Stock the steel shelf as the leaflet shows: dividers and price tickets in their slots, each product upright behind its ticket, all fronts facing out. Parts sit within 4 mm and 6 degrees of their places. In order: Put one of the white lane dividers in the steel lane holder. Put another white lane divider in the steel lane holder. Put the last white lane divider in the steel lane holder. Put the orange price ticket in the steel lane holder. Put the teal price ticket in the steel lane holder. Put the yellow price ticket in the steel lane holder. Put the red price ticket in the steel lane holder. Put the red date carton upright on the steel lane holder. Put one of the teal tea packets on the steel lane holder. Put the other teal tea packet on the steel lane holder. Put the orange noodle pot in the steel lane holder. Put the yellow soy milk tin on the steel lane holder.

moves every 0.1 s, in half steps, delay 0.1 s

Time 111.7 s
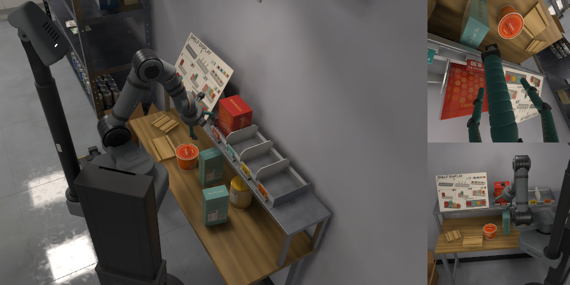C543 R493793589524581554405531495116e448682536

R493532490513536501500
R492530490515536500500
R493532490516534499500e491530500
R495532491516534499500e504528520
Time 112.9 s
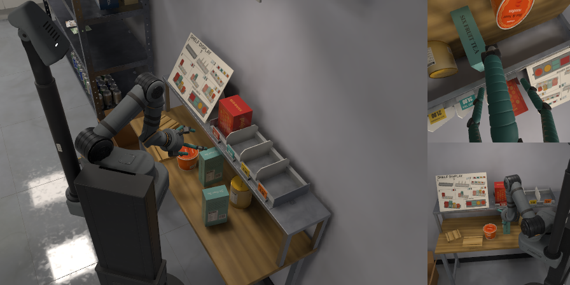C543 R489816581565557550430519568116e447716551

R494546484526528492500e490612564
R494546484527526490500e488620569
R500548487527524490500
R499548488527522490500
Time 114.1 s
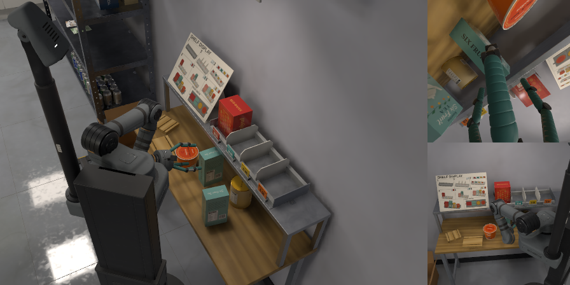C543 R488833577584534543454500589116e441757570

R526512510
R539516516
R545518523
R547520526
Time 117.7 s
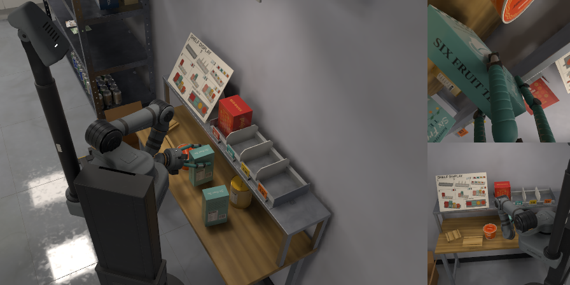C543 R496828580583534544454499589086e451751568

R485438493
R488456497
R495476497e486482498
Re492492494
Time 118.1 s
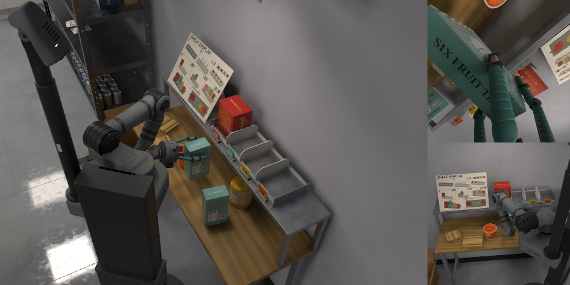C543 R494818578583534544454499589086e448742569

R502498501
hold
B499499500
B493494500
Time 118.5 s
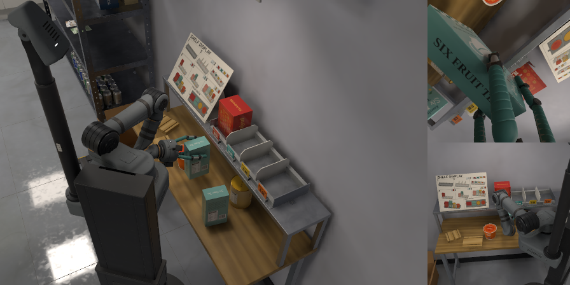C543 R494818578584533544454499589086e448742568

B482484500
R503498495500500500500 B471474500
B466469501
B469471501
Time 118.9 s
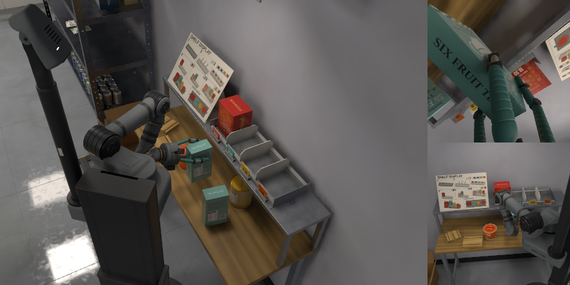C543 R501818565584533544454499589086e455742556

B477480500
B489491500
hold
hold
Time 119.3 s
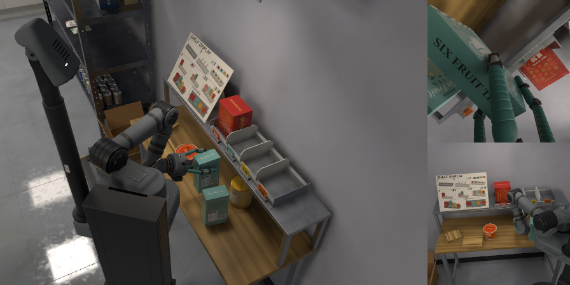C543 R505818558583533544454499589086e459742548

R499500502
hold
hold
hold
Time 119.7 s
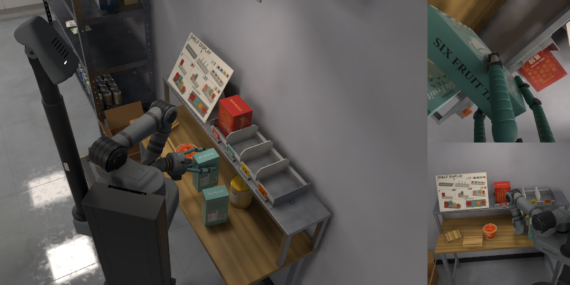C543 R505818559584533544454499589086e458742549

hold
hold
hold
R496480509500496500500
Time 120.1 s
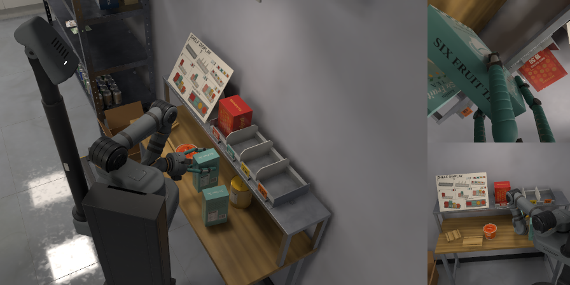C543 R505818559584533544454499589086e458742549

R492460523500490500500
R485436537500482500500
R478416547500478500500
R474406552500474500500
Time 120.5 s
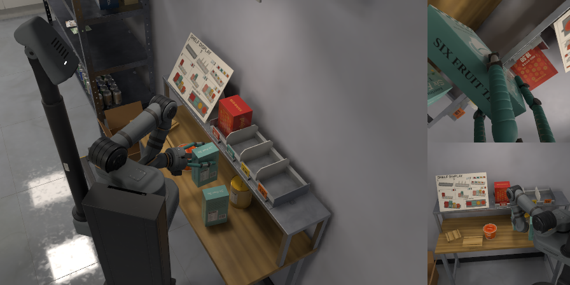C543 R502807565579533552445499584086e458727546

R474404556501472498500e480384447
R478402554501470498500e470378418
R477398549501468498500e467384405
R479396545503466499500e469392404
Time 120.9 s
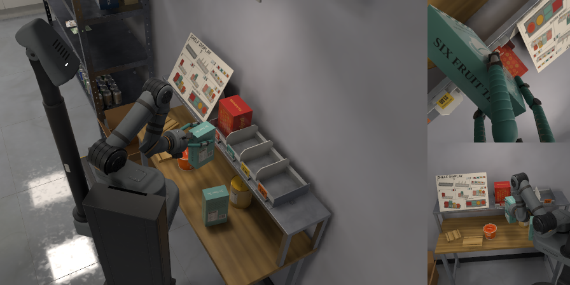C543 R497786576566534567429499570086e453700531

R484396543502464501500e471404401
R491394540500462500500e473412406
R497392530501462498500e474428418
R508394517501462498500e479446431
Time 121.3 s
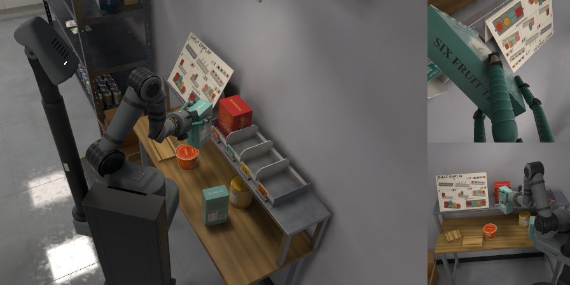C543 R493764585545534583412499548086e446681511

R520398505501462498500e489462448
R535408490501462498500e510480465
R548420478501464498500e532494484
R560432466503464499500e564504501
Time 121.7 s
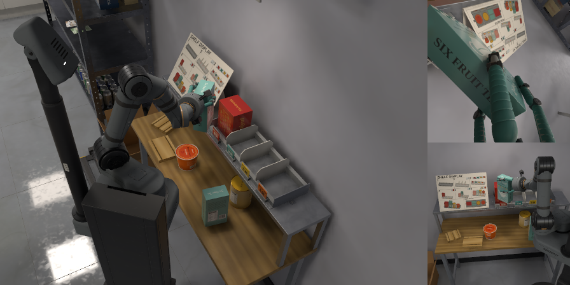C543 R500740584517534592402501518086e447675503

R570442457502462501500e594516506
R581458449502460501500
R586472443502462501500
R590492447504466502500
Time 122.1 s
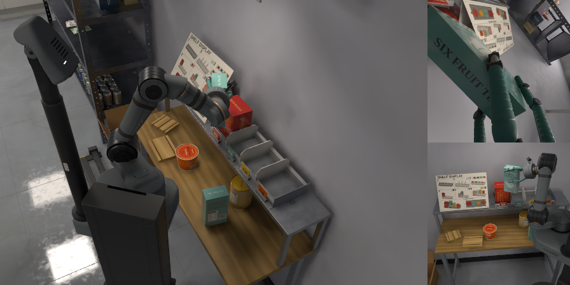C543 R514731575494535593400501493086e470680504

R593512457504468502500
R591538480504470502500
R582562503504472502500
R563578525504474502500
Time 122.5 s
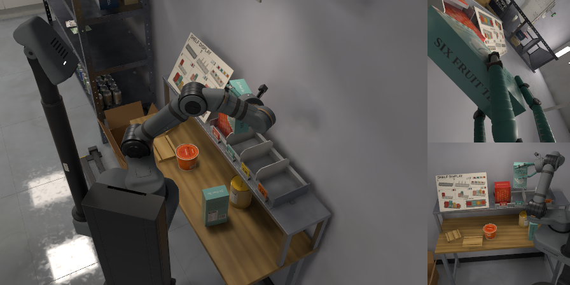C543 R533736567471535589405500469086e502697505

R545584536503478499500
R526572534503482499500
R511552525502488501500
R503530512
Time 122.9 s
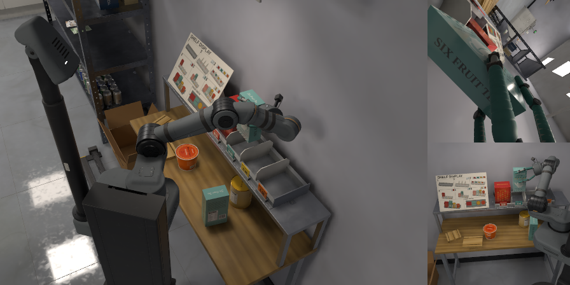C543 R543753574456535583412500453086e520712511

hold
hold
hold
hold
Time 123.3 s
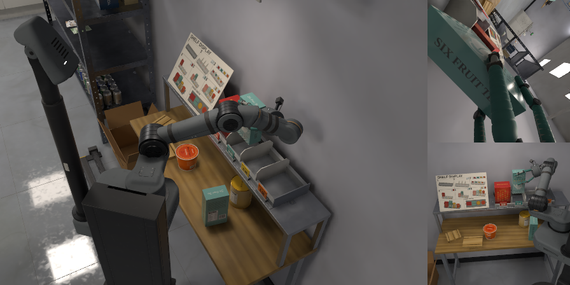C543 R542755575455534583412500452086e520713511

R502500501501500498500
R504502502
R507508503499500502500
R516516509
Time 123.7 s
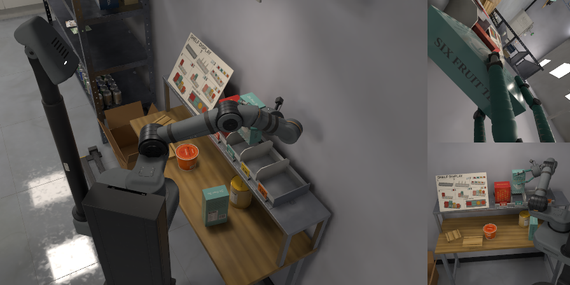C543 R543756575455534583412500452086e521714511

R526528514
R534538518
R534546518500500500500e533550509
R528548515
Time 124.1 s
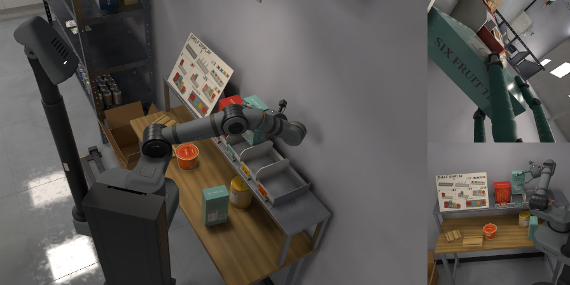C543 R550764579454534582413499451086e528722513

R519552511
R512550508
R505544503
R503532499
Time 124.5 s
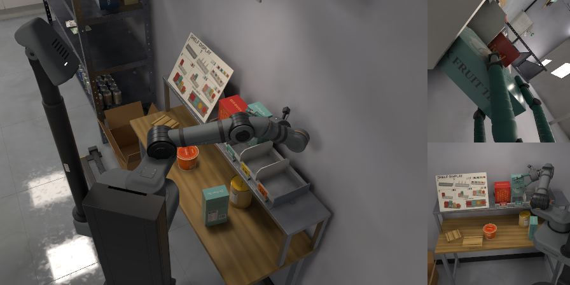C543 R553774581454534582413499451086e532730514

R500516500
hold
hold
hold
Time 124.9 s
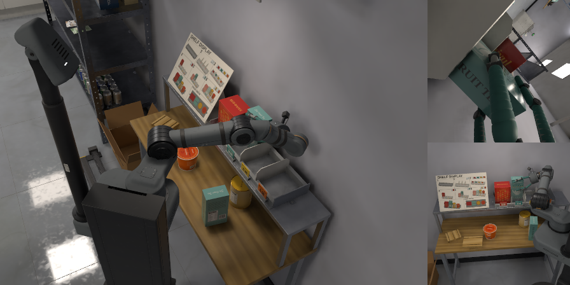C543 R553777581454534582412499452086e532731514

hold
R501504498
R502508496
R501510498
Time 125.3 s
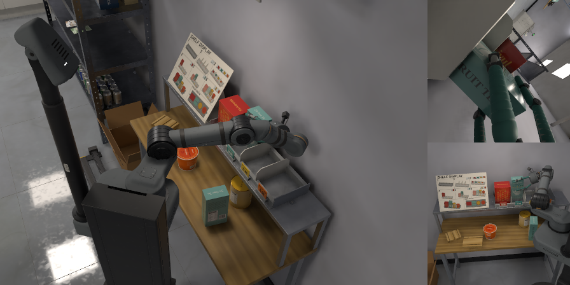C543 R553778580455534582412499452086e532732514

R500510500500500500508
R500506500
hold
R500502500
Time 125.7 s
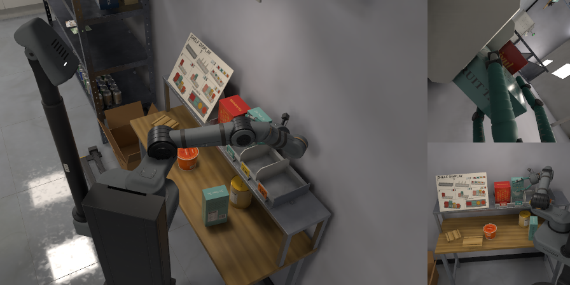C543 R553779580455534582412499452094e533733514

hold
hold
hold
R509494484
R520486467
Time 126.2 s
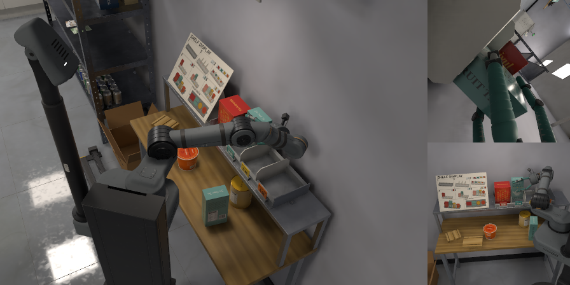C543 R554779579455534582412499452094e533732513

R526480453
R528478449
R529478447
R529478447
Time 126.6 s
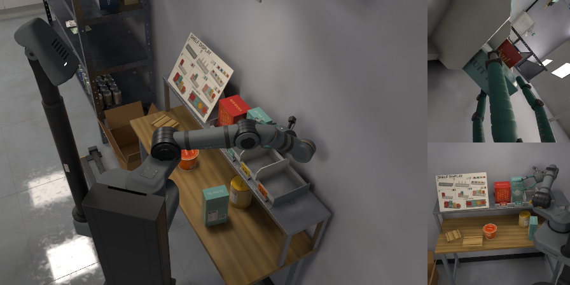C543 R561774567455534582412499452094e538730506

R531478446
R527480446501498498500
R505486445498496490500
R479494444494494480500e473464481
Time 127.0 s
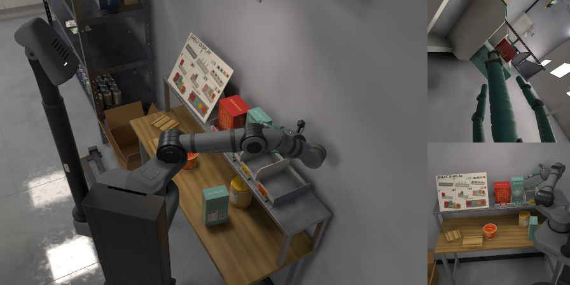C543 R564770555455538581413503451094e541726499

R458498443491490472500
R450502442491486467522
R452506442491484467500
R457508445490484469500
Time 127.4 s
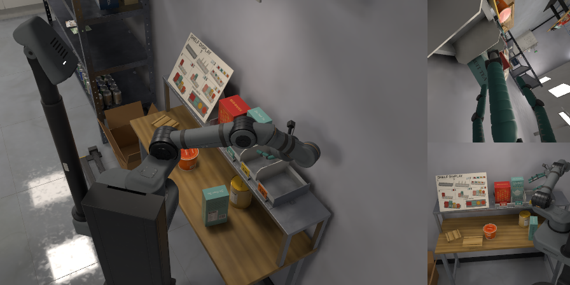C543 R554771542460553575420521443105e530715496

R456510451487482470500
R455514455487480470500
R455516459487480470500
R458520463487480472500
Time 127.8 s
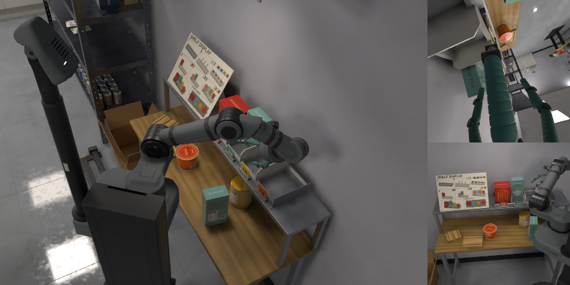C543 R544774533466568565435532431116e517706495

R460524468487480472500
R462528473486478474500
R462532478486478474500e444484512
R465536481486478474500e444486512
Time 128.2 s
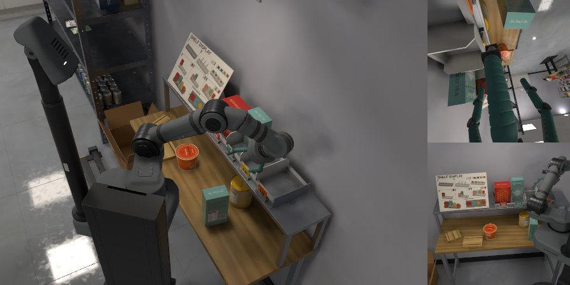C543 R537779527471579554451537421116e505701497

R465538484485476475500e448488513
R468540488484476477500
R470542488484476477500
R470544488482476476500
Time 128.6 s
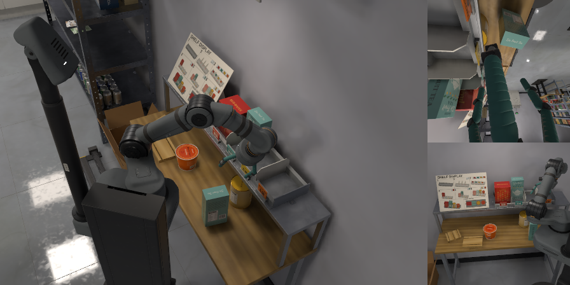C543 R530788524478589541474535410116e493698500

R469546490481476478500
R469546490482476481500e464486516
R468548488482474481500e469476519
R468552488482474481500e472482518
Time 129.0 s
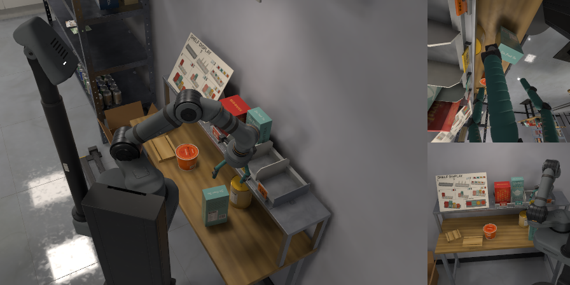C543 R523799522486596525496525403116e485695503

R467556489482474483500e477492520
R466560487479474484500e483502523
R469564486479474484500
R473566487480474486500
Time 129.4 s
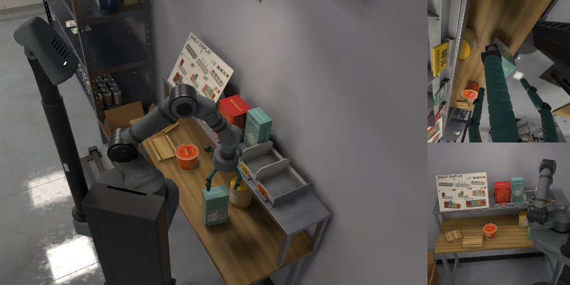C543 R515814519496600508521508402116e481695507

R482556492484480491500
R493540497490486493500
R500520500
R500506500498498499500
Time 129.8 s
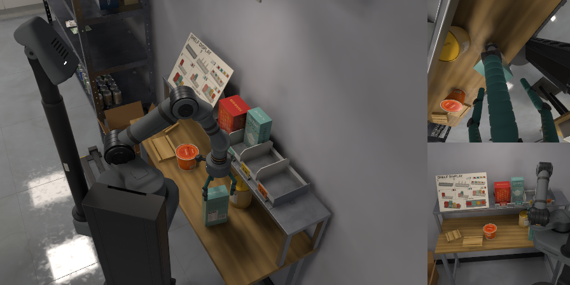C543 R513822518500600501529501404116e481699510

hold
hold
R501518503
R505536504497500501500
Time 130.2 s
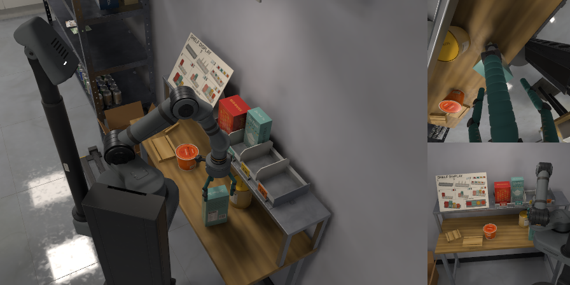C543 R513823518500600501530501405116e482700511

R503544503
R502542501
R500526500
hold
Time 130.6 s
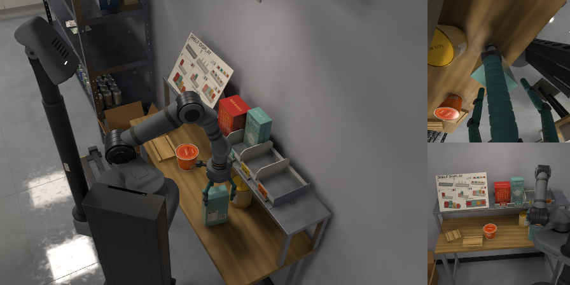C543 R514831519499600500530500404116e486706513

hold
R500500500500500500467
R500500500
hold
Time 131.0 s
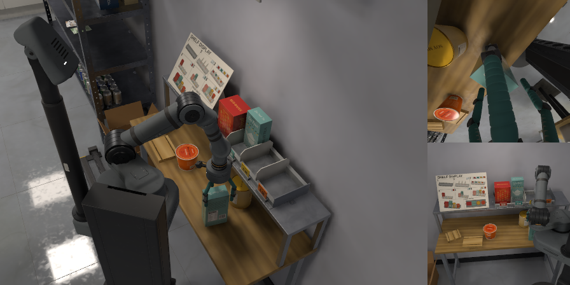C543 R514831519499600500530500404109e486706513

hold
hold
hold
hold
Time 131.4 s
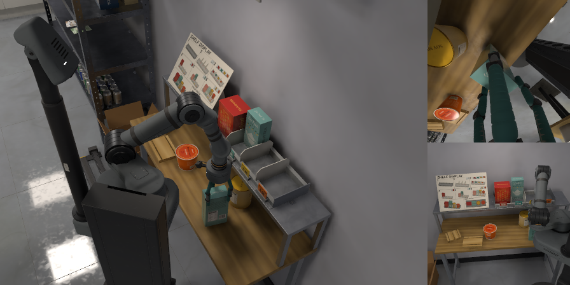C543 R514831519499600500530500404086e486706513

hold
hold
hold
R500480500500496500500
R500456500500490500500
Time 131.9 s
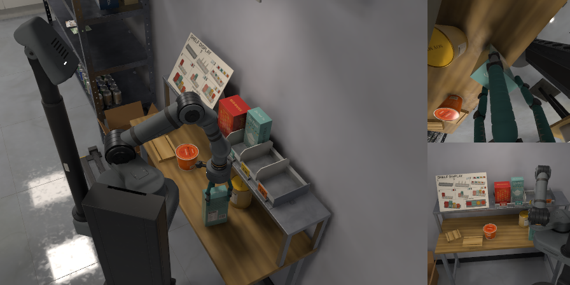C543 R514830519499600500531500405086e486705513

R502428505500480500500
R502408514500472500500
R504400524498466499500
R505404533498464499500
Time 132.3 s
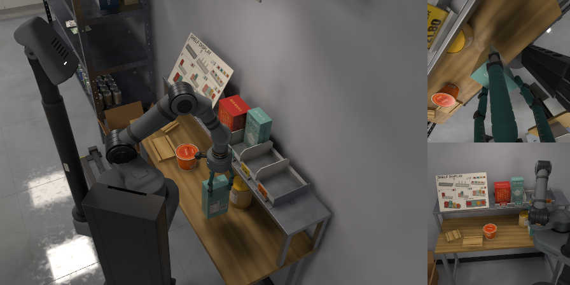C543 R514808522500600499552499415086e477693513

R508412535498464499500
R507416532498464499500e464468507
R505418527500462500500e466474502
R503422521501462498500
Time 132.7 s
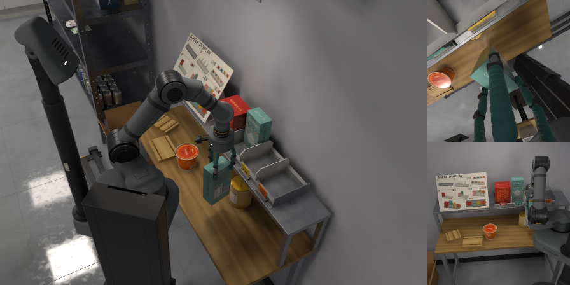C543 R516792528501600498572498430086e469685515

R504426520501464498500
R507428519499464497500
R507430519498464499500
R507432519500464500500
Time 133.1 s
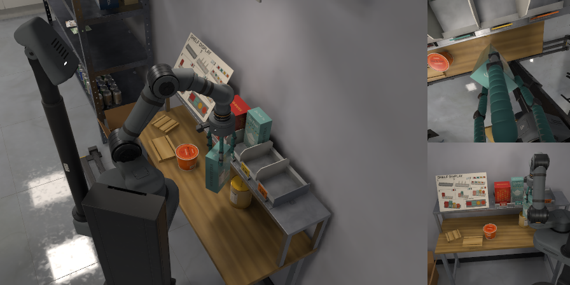C543 R517774533503600498590497456086e464680515

R509432519501464498500
R509432519501464498500
R510432522501464498500
R514434526501464498500
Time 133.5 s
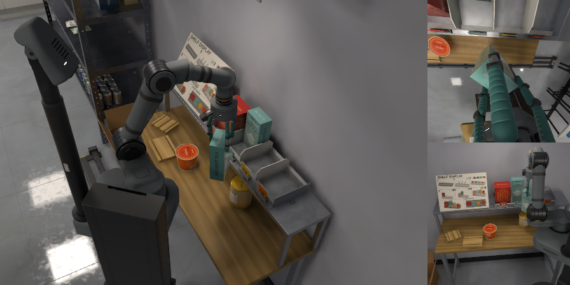C543 R519759538505600499598495483086e462677516

R519434531499462497500
R523436535499462497500
R530440545501464498500
R539446553502464501500
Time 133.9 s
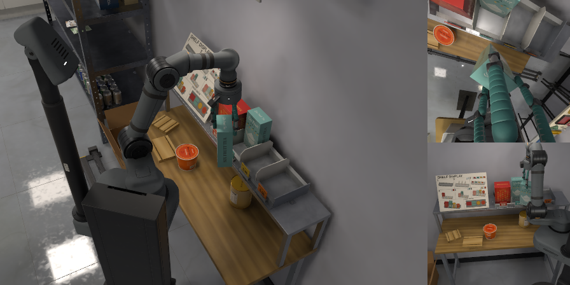C543 R523746545506600500599494508086e466677519

R548460564500464500500
R556474574501464498500
R562490581503464497500
R561504579503466497500
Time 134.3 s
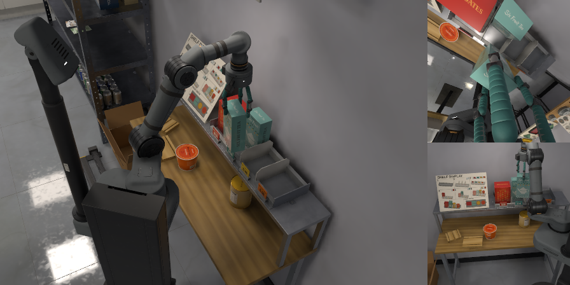C543 R536740562506600501592494538086e483681529

R548516559503474499500
R531520538503484499500e535528525
R514512517503492497500
R502502505
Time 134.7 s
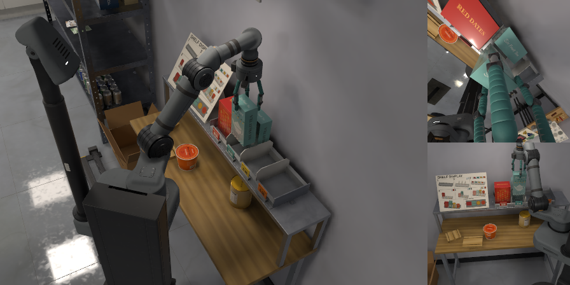C543 R542743569506600503588493548086e492687535

hold
hold
hold
hold
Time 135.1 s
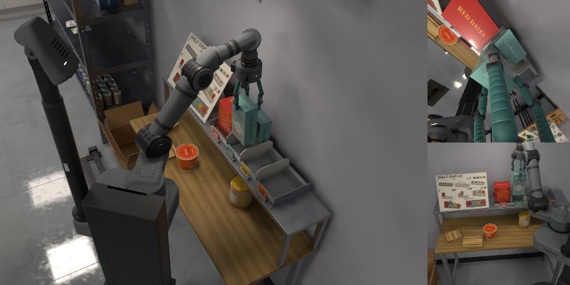C543 R542743570507600503587492548086e492687535

R497514497
R498532495
R499548497
R500558500499500502500
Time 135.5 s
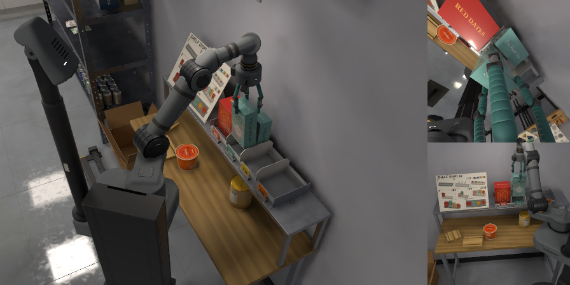C543 R542751569507600504588492548086e490688534

R499562502
R502560501
R502548501
R500536500499500502500
